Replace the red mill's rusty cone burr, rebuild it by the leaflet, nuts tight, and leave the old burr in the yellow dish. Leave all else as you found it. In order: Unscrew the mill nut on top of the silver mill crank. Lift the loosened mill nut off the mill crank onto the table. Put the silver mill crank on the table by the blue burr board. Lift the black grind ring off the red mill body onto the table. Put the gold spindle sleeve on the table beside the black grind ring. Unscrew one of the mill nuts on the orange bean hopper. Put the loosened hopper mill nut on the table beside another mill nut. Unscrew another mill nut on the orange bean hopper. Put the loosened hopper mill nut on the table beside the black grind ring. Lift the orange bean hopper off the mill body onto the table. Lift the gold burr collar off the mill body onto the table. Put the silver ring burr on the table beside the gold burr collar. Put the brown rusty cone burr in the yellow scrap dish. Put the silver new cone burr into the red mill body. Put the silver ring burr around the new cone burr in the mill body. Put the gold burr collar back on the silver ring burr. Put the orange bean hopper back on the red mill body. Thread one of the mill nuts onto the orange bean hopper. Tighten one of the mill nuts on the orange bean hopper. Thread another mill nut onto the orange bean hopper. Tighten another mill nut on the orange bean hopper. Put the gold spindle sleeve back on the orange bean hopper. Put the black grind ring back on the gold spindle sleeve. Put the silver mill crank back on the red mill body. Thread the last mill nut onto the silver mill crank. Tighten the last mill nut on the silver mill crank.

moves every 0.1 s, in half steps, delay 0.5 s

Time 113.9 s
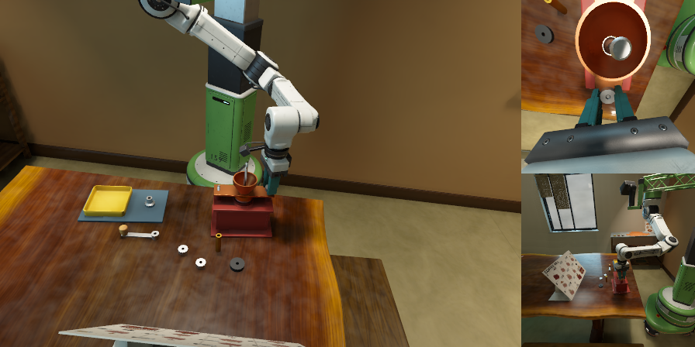C537 R524662446500600500449500586025e508604527

R498500499500542500500
R500500500500588500500e522468506
R500500500500612500500
R499500502500616500500e527458506
R498500499500614500500
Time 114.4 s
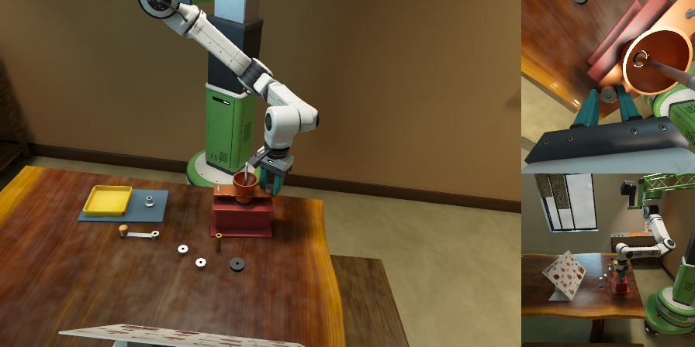C537 R524661446500600500414500552040e506607527

R500498500500614500500
R500498500500616500500e521464500
R500498500500616500500
R500500500500616500500
R500500500502614501500e516466496
